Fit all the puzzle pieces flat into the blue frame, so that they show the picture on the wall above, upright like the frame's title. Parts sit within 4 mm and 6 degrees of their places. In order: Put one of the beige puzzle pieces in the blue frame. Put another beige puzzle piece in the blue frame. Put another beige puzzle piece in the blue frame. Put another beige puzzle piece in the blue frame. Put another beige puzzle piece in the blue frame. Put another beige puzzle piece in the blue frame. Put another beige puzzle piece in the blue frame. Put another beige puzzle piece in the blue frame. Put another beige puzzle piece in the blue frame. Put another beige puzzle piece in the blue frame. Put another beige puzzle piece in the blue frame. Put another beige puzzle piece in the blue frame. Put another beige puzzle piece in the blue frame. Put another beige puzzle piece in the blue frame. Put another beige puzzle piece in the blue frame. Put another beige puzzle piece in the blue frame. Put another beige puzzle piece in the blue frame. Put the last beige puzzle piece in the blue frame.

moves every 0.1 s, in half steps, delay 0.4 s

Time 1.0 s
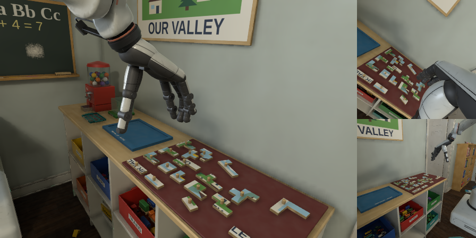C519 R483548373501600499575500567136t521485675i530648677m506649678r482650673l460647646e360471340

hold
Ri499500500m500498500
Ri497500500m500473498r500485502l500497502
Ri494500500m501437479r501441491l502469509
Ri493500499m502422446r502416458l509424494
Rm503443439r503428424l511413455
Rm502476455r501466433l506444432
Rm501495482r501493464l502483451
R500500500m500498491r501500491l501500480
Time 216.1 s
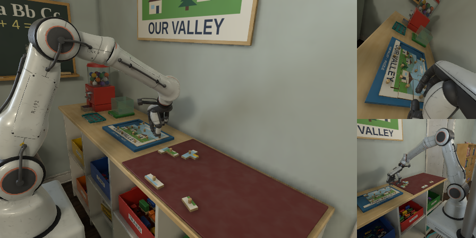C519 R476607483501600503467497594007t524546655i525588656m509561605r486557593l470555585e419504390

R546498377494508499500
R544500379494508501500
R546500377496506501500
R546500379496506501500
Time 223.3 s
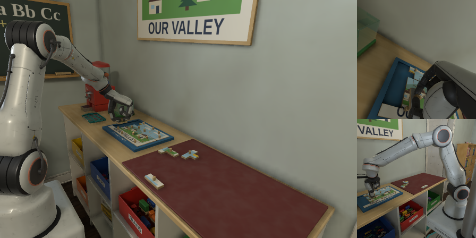C519 R425607527501600500590499544000t524552654i526580656m509564589r485561579l469559572e395506407

R498526502
R500514498
hold
R501498496500500500500
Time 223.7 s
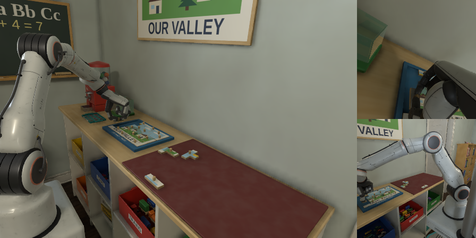C519 R420611536501600501593499537000t524552654i526580656m509564589r485561579l469559572e393514420

R502498498
hold
R500498498
R500500498502502498500
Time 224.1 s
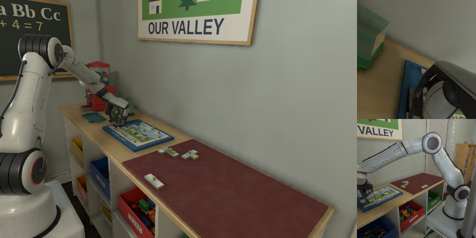C519 R419614537501600501593499537000t524552654i526580656m509564589r485561579l469559572e392515422

R500504498501504496500
R499510496
R499512496
R497510497
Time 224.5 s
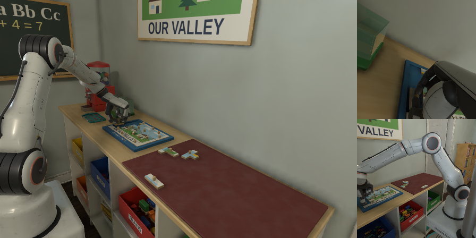C519 R420614537502600501593498536000t524552654i526580656m509564589r485561579l469559572e392515422

R496506499
R494502499
R494498499
R495500497
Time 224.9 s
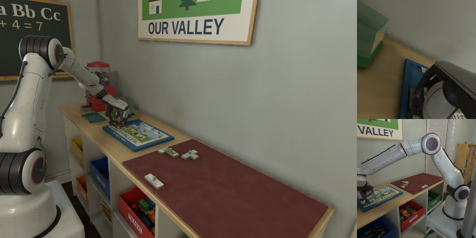C519 R419617537503600501594497535000t524552654i526580656m509564589r485561579l469559572e392516423

hold
Rt502505498
hold
hold
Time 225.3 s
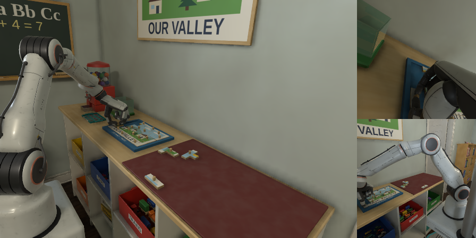C519 R418618537503600501594497535000t524552654i526580656m509564589r485561579l469559572e392516423

Rt500503499i500497499
R500496498t500501500i500499500
Rt500499500i500501500
R500496498t500498500i500502500
Rt500498499i500502499
R500492498t500501500i500499500
R502482498t500496500i500503500
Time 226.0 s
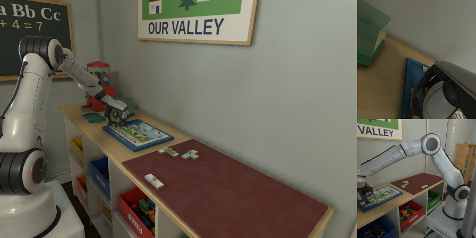C519 R418618537503600501594497535000t525551655i526580657m509564589r485561579l469559572e391516423

R502470498i499505500m500498507r500500504l501498505
R503460495500498500500m500499508r500498505l500498504
R508458492500496500500i499503500m500500508r500497510l501497508
R524466478500488500500m500500509r500499506l500499505
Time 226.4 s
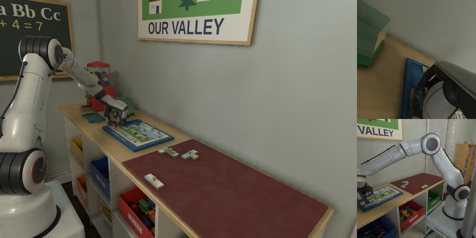C519 R418617537503600501594497535002t525550654i526582656m509564589r485561579l469559572e391516423

R541478462500476502500m500500503r500500505l501500505
R562488441500464502500m500500503r500500503l501500502
R574492430500456502500m499500503r500500503l501500502
R578496427500454502500m499499505r500500503l501500502
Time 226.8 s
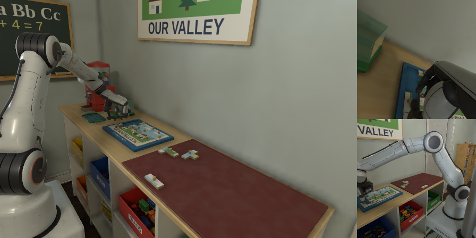C519 R419609536503600501593497538008t524546654i525587656m509563598r486558587l469556579e392514420

R574496430500458502500m500500503r500500502
R566498438500462500500m500500502r500499502l501499502
R554498449500468500500
R544498457500476500500
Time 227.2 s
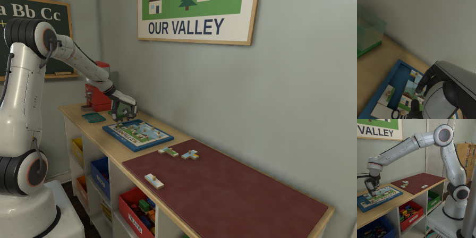C519 R435607521502600501575498566008t524545654i525588656m509562604r486558592l469556583e399504400

R542496460500478500500
R541498462500476500500
R541498462500476500500
R541498462498478500500
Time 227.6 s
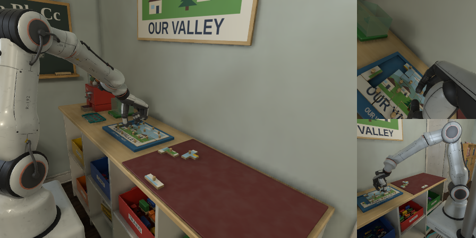C519 R447607510501600501557498582008t524545654i525588656m509561605r486557594l470555585e401501390

R541496462498478502500
R539498464500476502500
R539498464500476500500
R542498460500474500500
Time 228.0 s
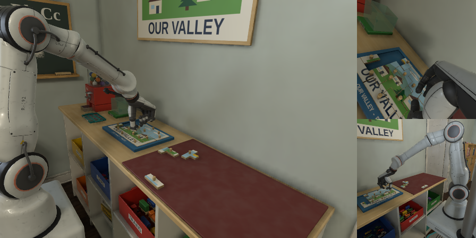C519 R455607502501600501543499590008t524545654i525588656m509561605r486557594l470555585e402500386

R547498454500472500500
R552498451500468500500
R558498448500466500500
R570500437498460500500
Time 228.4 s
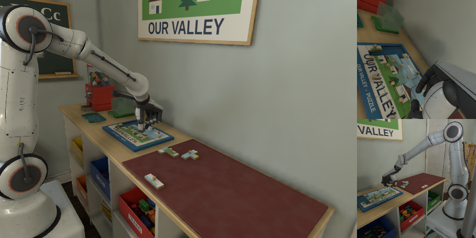C519 R464607495501600500526499597008t524546654i525588656m509561605r486557594l470555585e405500385

R583500423498452498500
R581504424498452500500
R574508430498456500500
R557520446496466501500
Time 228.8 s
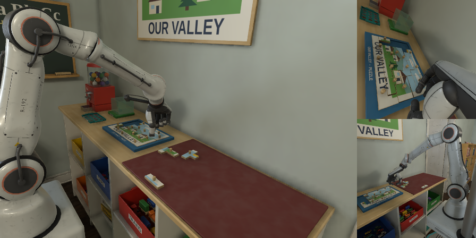C519 R476607484501600501502499600008t524546654i525588656m509561605r486557594l470555585e410501385

R537530463496478501500
R518526479496488499500
R505510493
hold
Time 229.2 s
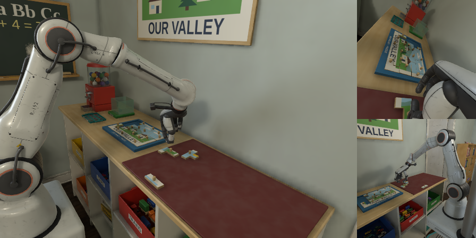C519 R493608468501600501468499595008t524546654i525588656m509561605r486557594l470555585e423505388

hold
R500514498
R500526498
R497528497
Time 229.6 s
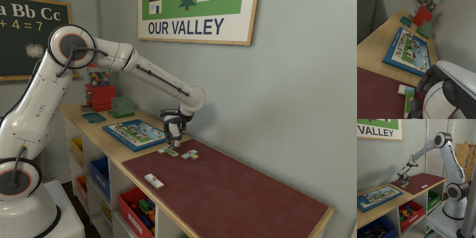C519 R496612465501600500461501592008t524546654i525588656m509561605r486557594l470555585e430508390

R498520498t500503500i500497500
R500512498t500505500i501495500
R500504498
Rt500503500i501495500
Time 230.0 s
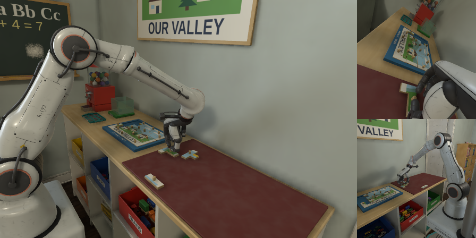C519 R496616465501600499461501592008t524546654i525588656m509561605r486557594l470555585e431509391

Rt500498500i500495500
hold
Ri500495500
Rt500502499i500499499m500500499
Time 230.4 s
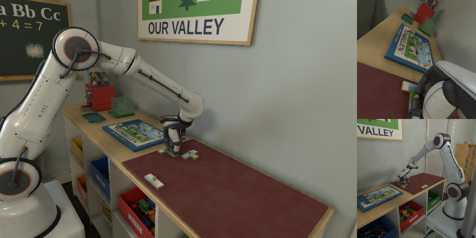C519 R496618465501600499461501592001t524550655i526583656m509562606r486557594l470555585e432509391

Rt500505498i500498498m500500497r500500497l500501497
Rt501507498i501497498m500499495r500500496l501500496
Rm500500495r500500496l501501496
Ri501495498m500500495r500500496l501501496
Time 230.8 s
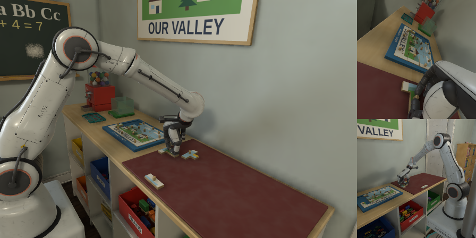C519 R496618465501600499461501592001t524548655i526579656m509561605r486557594l470555585e432509391

Rt500505498m500500495r500500496l501501496
Rm500500496r500501496
Rm500500496r500501496l500501497
Rm500500496r500501496l500501497
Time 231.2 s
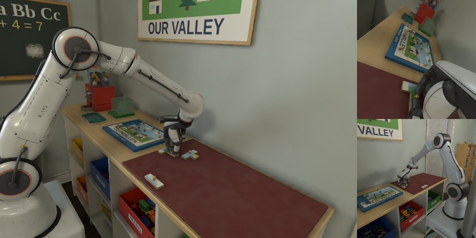C519 R496618465501600499461501592000t525550654i527579656m509561599r486557589l470556580e432509391

hold
Rm500501496r500501496l500501497
R498498498
R498494498
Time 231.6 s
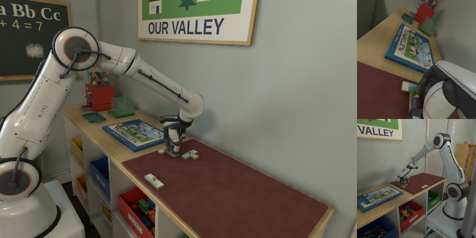C519 R496618465501600499461501592000t524551654i526579656m509561595r486558585l470557576e432509391

R498488498m500502498r499502499l500501499
R500478498
R500468498
R497462503500502500500
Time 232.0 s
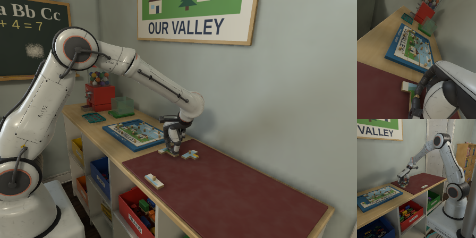C519 R496618465501600499461501592000t524551654i526579656m509562590r486559581l469558573e432509391

R491460506500506500500
R479468517500514502500
R464476533500522502500
R448486549500532500500
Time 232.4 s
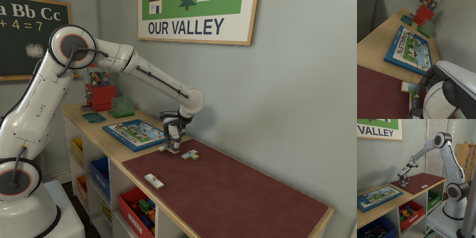C519 R496613465501600499461501592000t524551654i526579656m509564589r486560580l469559572e430508390

R432492563500544500500
R425496568500548500500
R427498568502546500500
R432498563503542497500
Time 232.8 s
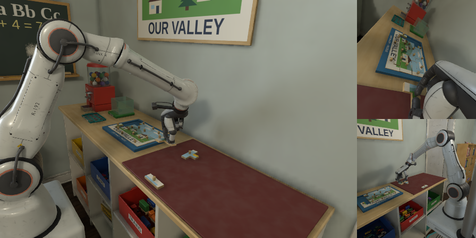C519 R489607472500600499477501597000t524551654i526578656m509564589r486560580l469559572e421505388

R442498552503538497500
R451498544502532500500
R456498539502528500500
R456498541502528500500t501505499r500501499
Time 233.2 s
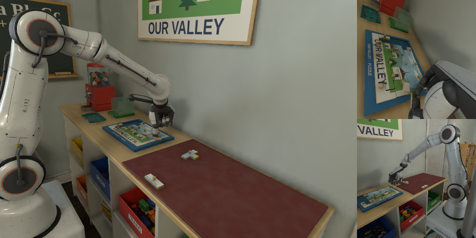C519 R474607487500600499512501599000t524551654i526578656m509564589r486560580l469559572e410501386

R458498538502526500500
R461498536502524500500
R461498536502526500500
R461498536502524498500t501505498i501494498
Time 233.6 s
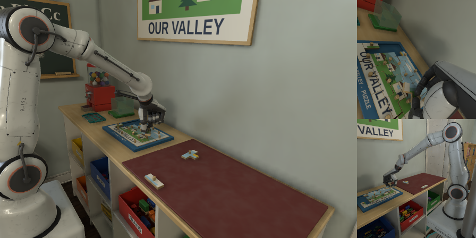C519 R465607495500600499532501595000t524551654i526578656m509564589r486560580l469559572e406500386

R459500536500526500500
R458498538500528500500
R458498540502530500500
R456498543502530498500
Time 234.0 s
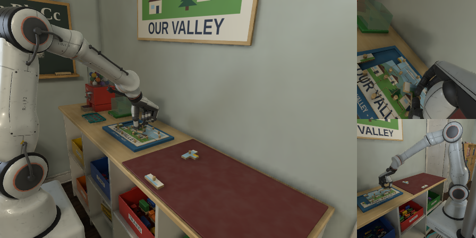C519 R455607505500600500551500586000t524552654i526578656m509564589r486561579l469559572e403501388

R447498553502536498500
R427498568500546500500
R422500573500550500500
R433502565500544498500
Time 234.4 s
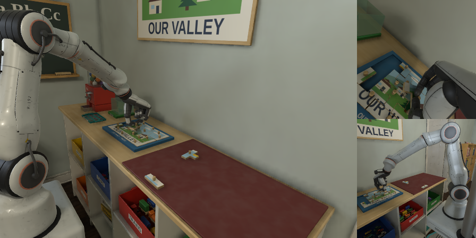C519 R446607514500600501569499572000t524551655i526578657m509564589r486561579l469559572e401502395

R449510547500534498500
R464518531502522500500
R483526514500510500500
R493532506500504500500
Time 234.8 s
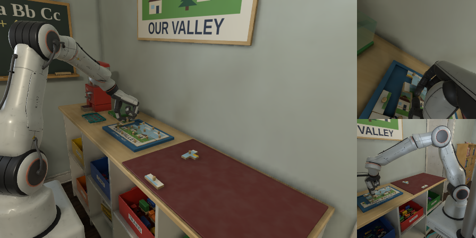C519 R432607528501600501588498548000t524551655i526578657m509564589r486561579l469559572e398507407

R498526500
Rt501504499i500496498
R502498498t501503499i500497498m500499502r500500501l501500501
Rt501502499i500498499m500499503r500499502l501499502
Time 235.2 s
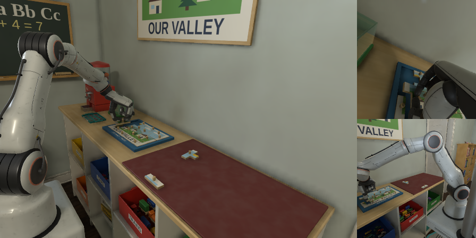C519 R426613535502600501594497534000t524551655i526578657m509564589r486561579l469559572e394514420

Rm500499504r500499503l501499503
Rm500499504r500499503l501499503
Rl501499502
hold
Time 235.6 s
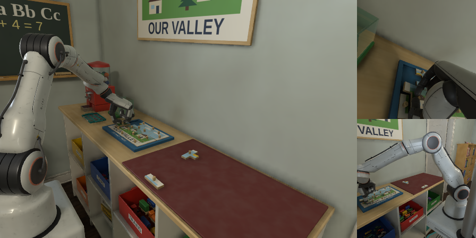C519 R426614535502600501594498534000t525551655i526578657m509564590r486561580l469559573e394514421

R501498496
hold
hold
R500498498500498500500
R498498502499488496500
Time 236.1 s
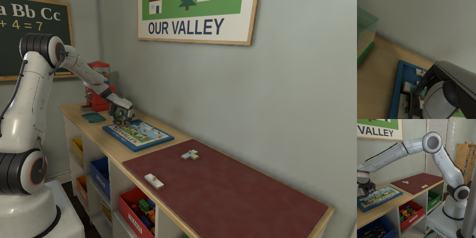C519 R426614535502600501594498534000t525551655i526578657m509562594r486559584l470558576e394514421

R499498504500480492500
R499498504500486492500t500503499i500497498m500500501r500500501
R498500500i501496498m500501500r499500500
R500506498m500501499r500500499l500500499
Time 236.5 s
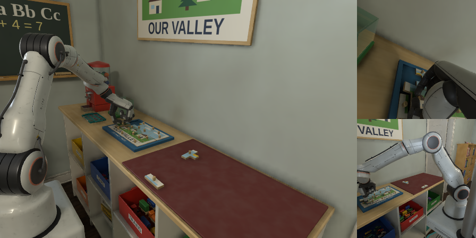C519 R426614535502600501593497536000t525551655i526578657m509562594r486559584l470558576e394514420

R501512496i500497499m500501500
R499512496m500500501r500500499l501500500
R497508497r500500501l501500501
R497502495500498500500
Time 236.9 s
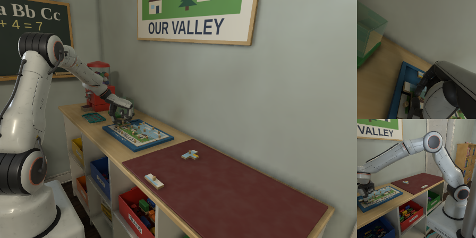C519 R426615536507600501590493543000t525551655i526578657m509562594r486559584l470558576e394514420

R497500495
hold
R499502496
hold
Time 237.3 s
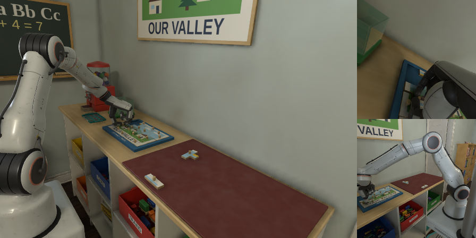C519 R426617535507600501590493543000t525551655i526578657m509563594r486559583l470558576e394514420

Ri501496498
Rt500503499r500500499
Rt500504498i501495497m500500498r499501498l500501499
Rt500505498i501494497m500501497r499501497l500501498
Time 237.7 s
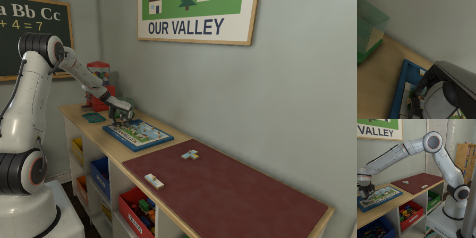C519 R425618535507600501589494544000t525552655i526578657m509563594r486559584l470558576e394514420

R500500498t500506498m500501496r499501497l500501497
R497498497m500501497r500501497
Rl500501498
Rt500504498i501495497
Rt500501499i500498499r500500501l500500501
Rt500499500i500501500m500500501
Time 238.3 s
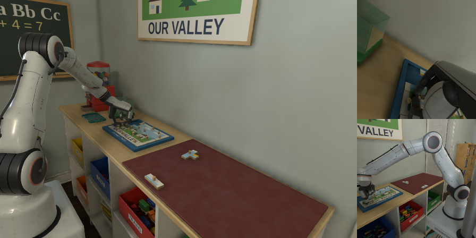C519 R425618535507600501590494544000t525552655i526578657m509564591r485560581l469559574e394514420

Rt500498500
Rt500497500i500502500
Rt500497500i500503500
Rt500494500i499508500m500499502r500499502l501499501
Rt500496500i499508500m500499507r500498506l500499502
Rm500498510r500499506l502497505
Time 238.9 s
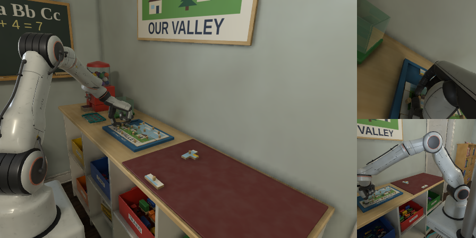C519 R425618535507600501590494544000t525550655i526579657m509564591r486561581l468559574e394514420

Rt500498500i500501500m500499510r500499505l501499504
Ri500499500m499499507r500501504
Rt499499500r500500503l501498504
R500496498m500500503r500500503l501498504
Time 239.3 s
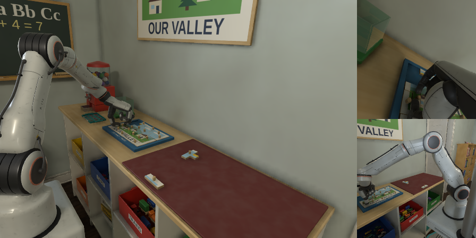C519 R425618535507600501590494544008t525546654i525588657m509562597r486559586l469557576e394514420

R500494498t500501501l501498504
R500492498t500501500i499500499r500499502l500500502
R500482498r500499502l500501502
R500472498
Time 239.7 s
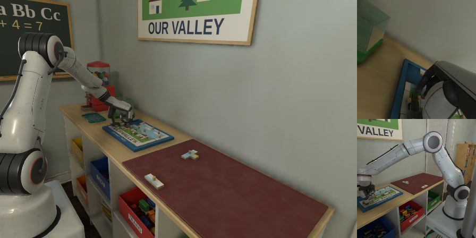C519 R425618535507600501590494544009t524544654i525587657m509561604r486559591l470555581e394514420

R503460495r500499501
R506456488500502500500
R514462470500508502500
R523478448500516502500
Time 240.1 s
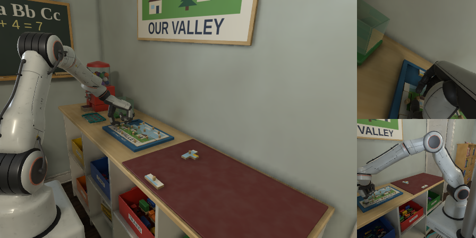C519 R425614535507600501589494544008t524545654i525587656m509561605r486558593l470555584e394513419

R535488422500524500500
R545496401500530500500
R552498386498534502500
R554498379498536502500
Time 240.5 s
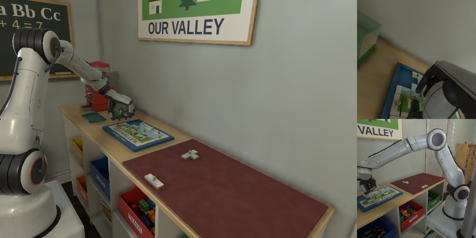C519 R428607529506600501592494538008t524545654i525587656m509561605r486557594l470556584e394509413

R556498376498536500500
R559500372498538500500
R557498374496538501500
R557498374496540501500
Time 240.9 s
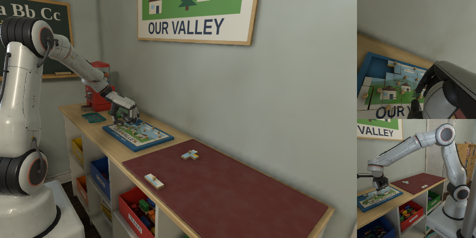C519 R438607505505600501599495515008t524545654i525587656m509561605r486557594l470556584e396503400

R558500376498538500500
R557500374498538500500
R558498376498538500500
R559498372496540501500
